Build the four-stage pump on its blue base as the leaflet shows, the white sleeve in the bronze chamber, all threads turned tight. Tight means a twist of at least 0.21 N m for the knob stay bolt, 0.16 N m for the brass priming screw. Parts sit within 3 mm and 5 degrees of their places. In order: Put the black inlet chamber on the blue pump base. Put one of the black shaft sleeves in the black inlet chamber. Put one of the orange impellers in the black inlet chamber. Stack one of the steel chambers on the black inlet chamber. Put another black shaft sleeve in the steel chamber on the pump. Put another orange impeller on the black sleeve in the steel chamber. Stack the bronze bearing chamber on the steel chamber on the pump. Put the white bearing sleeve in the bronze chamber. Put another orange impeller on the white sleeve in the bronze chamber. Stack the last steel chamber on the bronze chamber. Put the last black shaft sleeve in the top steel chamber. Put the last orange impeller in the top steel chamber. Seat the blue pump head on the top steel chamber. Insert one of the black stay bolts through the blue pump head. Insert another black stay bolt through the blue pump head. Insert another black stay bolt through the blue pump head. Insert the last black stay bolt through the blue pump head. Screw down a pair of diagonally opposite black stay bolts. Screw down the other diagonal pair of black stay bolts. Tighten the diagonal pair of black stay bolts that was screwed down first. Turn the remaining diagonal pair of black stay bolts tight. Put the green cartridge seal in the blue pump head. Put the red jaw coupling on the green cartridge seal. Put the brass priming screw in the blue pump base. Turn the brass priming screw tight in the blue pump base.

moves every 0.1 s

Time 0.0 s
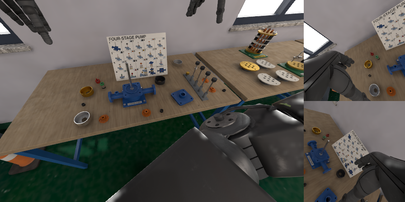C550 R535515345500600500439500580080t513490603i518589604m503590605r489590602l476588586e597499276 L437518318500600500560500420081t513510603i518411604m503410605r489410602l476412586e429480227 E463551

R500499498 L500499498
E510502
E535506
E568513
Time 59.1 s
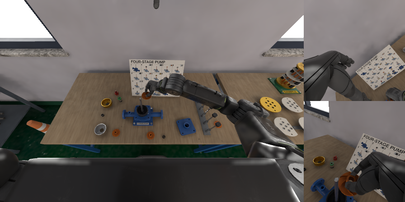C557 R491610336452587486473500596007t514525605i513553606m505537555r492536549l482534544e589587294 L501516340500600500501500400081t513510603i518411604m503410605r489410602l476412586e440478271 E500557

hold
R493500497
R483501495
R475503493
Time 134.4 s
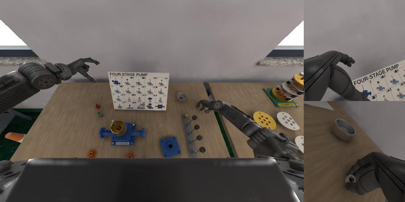C557 R595679352495600498473500596015t513525605i520552606m505553605r492534555l482533549e605595269 L428584349550581530501534406081t513510603i520412604m505411605r492466555l482467550e371554248 E500557

Ri500498499m500497499r500500498l500500498
hold
hold
hold
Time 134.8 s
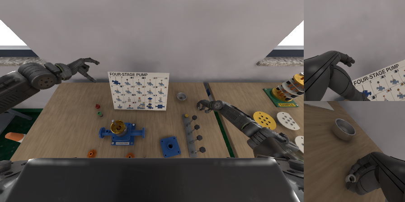C557 R595679352495600498473500596014t513525604i520552605m505553605r492534553l482533548e605595269 L428584349550581530501534406081t513510603i520412604m505411605r492466555l482467550e371554248 E500557

R499487499t500505499r500501499l500500499
R497475498500499500500
R487465495501497500500
R474463491500494500500e521478490
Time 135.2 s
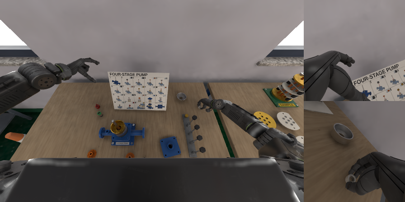C557 R594673352495600499472500596015t513525604i520552605m505553605r492535552l482533547e609592267 L428584349550581530501534406081t513510603i520412604m505411605r492466555l482467550e371554248 E500557

R458466485500491500500
R447470482500489501500
R440473480500488501500
R437474479500487501500
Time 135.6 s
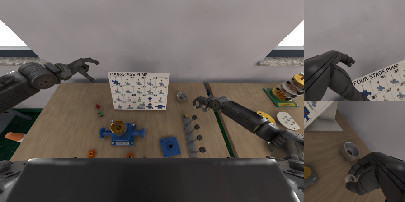C557 R579662347496600499462500592015t513525604i520552605m505553605r492535552l482533547e614587264 L428584349550581530501534406081t513510603i520412604m505411605r492466555l482467550e371554248 E500557

R436475479499487501500
R437475478499487501500
R437475479500487500500
R437474479500487500500
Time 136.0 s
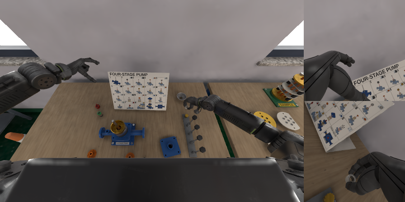C557 R558654340496600498449500586015t513525604i520552605m505553605r492535552l482533547e613588263 L428584349550581530501534406081t513510603i520412604m505411605r492466555l482467550e371554248 E500557

R436474479500486501500
R437474479499486501500
R437475479499486501500
R438475479500487500500
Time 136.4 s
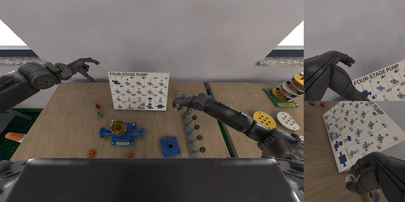C557 R537646333496600497436500577014t513525604i520552605m505553605r492535552l482533547e609591267 L428584349550581530501534406081t513510603i520412604m505411605r492466555l482467550e371554248 E500557

R438475479500487500500
R438474479500487501500
R438474479500487501500e469512528
R438474479500487501500
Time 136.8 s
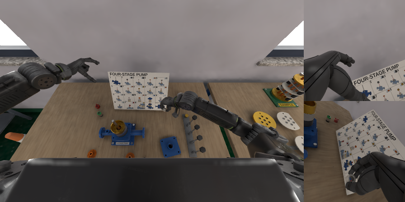C557 R516637326497600496425500566014t513525604i520552605m505553605r492535552l482533547e600597275 L429584349550581530501534406081t513510603i520412604m505411605r492466555l482467550e371554248 E500557

R438475479500487500500
R438475479500487500500
R439475479500487500500
R439474479500487501500e455494537
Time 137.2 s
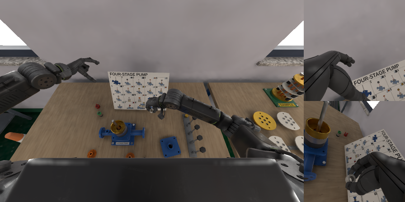C557 R496629319498600496416500554014t513525604i520552605m505553605r492535552l482533547e586600284 L429584349550581530501534406081t513510603i520412604m505411605r492466555l482467550e371554248 E500557

R438474479500487501500e456479545
R439474479500487501500e456468548
R439475479500487500500e452465545
R440475479499487500500e449460542
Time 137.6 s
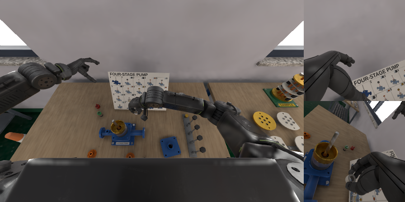C557 R475621312498600496409500541014t513525604i520552605m505553605r492535552l482533547e571592299 L429584349550581530501534406081t513510603i520412604m505411605r492466555l482467550e372554248 E500557

R442475480499487501500e447460535
R446477481500488501500
R454480484500490501500t501505499
R465484487500493501500
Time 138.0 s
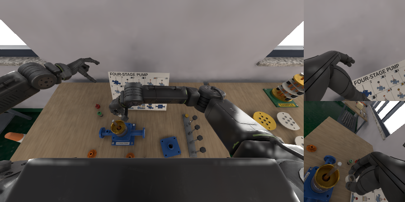C557 R457614306499600495404500528014t513525604i520552605m505553605r492535552l482533547e554582308 L429584349550581530501534406081t513510603i520412604m505411605r492466555l482467550e372554248 E500557

R479490492500496501500
hold
R498497498
hold
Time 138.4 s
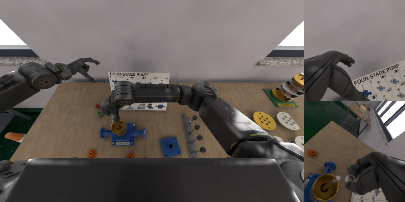C557 R451611304499600495403500525015t513525605i520552605m505553605r492535552l482533547e548580309 L429584349550581530501534406081t513510603i520412604m505411605r492466555l482467550e372555248 E500557

R501499499
hold
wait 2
R502500499
hold
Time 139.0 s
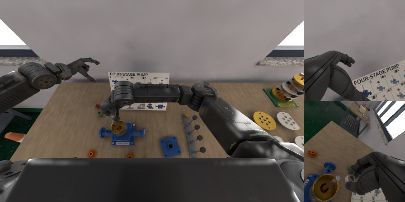C557 R451611304499600495403500525015t513525605i520552605m505553605r492535552l482533547e548580309 L429584349550581530501534406081t513510603i520412604m505411605r492466555l482467550e372554248 E500557

hold
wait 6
R501501491t500507499i499496500m500496499
R500503483t501511497i499494499m500494498r500500499l500501499
R499505481t501513496i499493498m500493497r500500498l500501498
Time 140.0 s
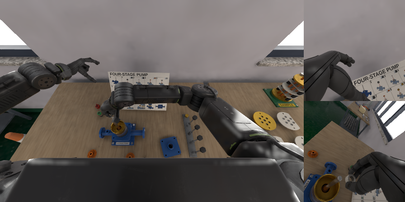C557 R451612302498600495403500525014t513525605i520552606m505552606r492535552l482533547e548581308 L429584349550581530501534406081t513510603i520412604m505411605r492466555l482467550e372554248 E500557

R499506484t501514496
R500507490m500493497r500500498l500501498
R501507495r500500498
R501507498l500501498
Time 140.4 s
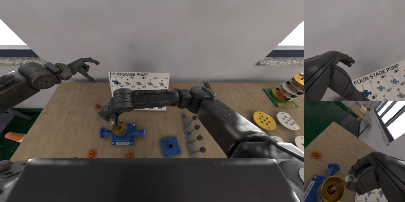C557 R451614299499600495403500525013t513526605i520551605m506552605r492535549l482535544e547583307 L429584349550581530501534406081t513510603i520412604m505411605r492466555l482467550e372555248 E500557

R501507499
Rr499501498
hold
hold
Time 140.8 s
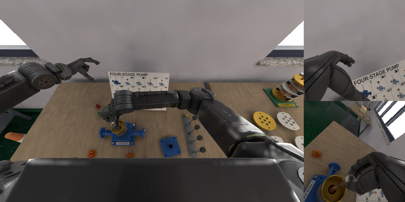C557 R450616299499600495403500525013t513526605i520551605m506552605r491535547l482535543e547584307 L429584349550581530501534406081t513510603i520412604m505411605r492466555l482467550e372554248 E500557

hold
R502507499498500500500
R502515499496500501500
R502523500490500503500
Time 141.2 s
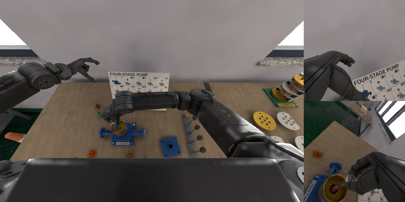C557 R451619299498600492403500525013t513526605i520551605m506552605r491536547l482535543e548585306 L429584349550581530501534406081t513510603i520412604m505411605r492466555l482467550e372554248 E500557

R502527501485500505500
R502529502482500505500
R502532501483500505500
R502536500488500503500
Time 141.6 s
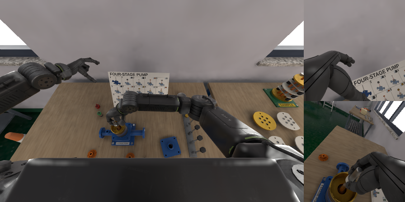C557 R450629299493596473403500524013t513526605i520551605m506552605r491536547l482535543e551591303 L429584349550581530501534406081t513510603i520412604m505411605r492466555l482467550e372554248 E500557

R502540499e501515489
R501537499e499512491
R501530498e498509493
R502521498
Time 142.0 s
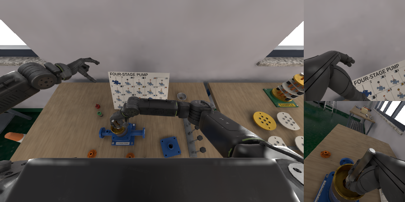C557 R451641299493595470403500524013t513526605i520551605m506552605r491536547l482535543e551595299 L429584349550581530501534406081t513510603i520412604m505411605r492466555l482467550e372554248 E500557

R502515498
hold
hold
hold
hold
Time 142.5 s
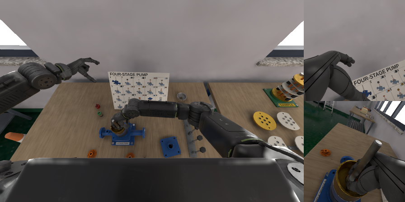C557 R451643299492595470403500524013t512526605i520551605m506553605r491536547l482535543e551597298 L429584349550581530501534406081t513510603i520412604m505411605r492466555l482467550e372554248 E500557

hold
Rt503513496m499493498r500501500 Lm500501500
Li498500500m499515499
Li495499500m499540486
Li494499500m500549466
